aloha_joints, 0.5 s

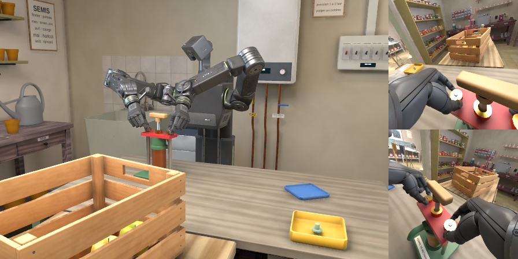R joints 113 36 -110 95 111 -36 38, 563 -22 1039, -19 46 -87, 91 41 2, 13, tips 13 21 105, 13 56 105, 5 37 58, -8 34 52, -17 33 47. L joints 134 25 -130 112 71 -63 145, 568 88 1039, 35 -34 -87, -71 -70 -2, 10, tips 13 -24 104, 12 -55 105, 6 -37 58, -8 -34 52, -17 -33 47. Torso joints 660. Base. Camera 1690 730 1302, -88 -43 -20, -43 90 1
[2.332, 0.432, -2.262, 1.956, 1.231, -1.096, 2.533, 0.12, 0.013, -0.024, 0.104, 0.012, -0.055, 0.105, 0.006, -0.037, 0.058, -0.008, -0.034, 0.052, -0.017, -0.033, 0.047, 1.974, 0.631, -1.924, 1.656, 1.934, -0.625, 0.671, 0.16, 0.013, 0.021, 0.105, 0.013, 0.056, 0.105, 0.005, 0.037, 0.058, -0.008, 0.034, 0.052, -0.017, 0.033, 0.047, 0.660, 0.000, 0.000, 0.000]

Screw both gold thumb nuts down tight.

[2.167, 0.756, -2.139, 1.852, 1.519, -0.592, 1.337, 0.00, 0.014, -0.035, 0.101, 0.015, -0.041, 0.101, 0.006, -0.036, 0.055, -0.008, -0.034, 0.050, -0.017, -0.033, 0.045, 2.239, 0.444, -2.152, 1.933, 1.153, -0.904, 2.274, 0.00, 0.014, 0.037, 0.101, 0.014, 0.045, 0.102, 0.005, 0.037, 0.054, -0.008, 0.034, 0.048, -0.017, 0.033, 0.044, 0.660, 0.000, 0.000, 0.000]
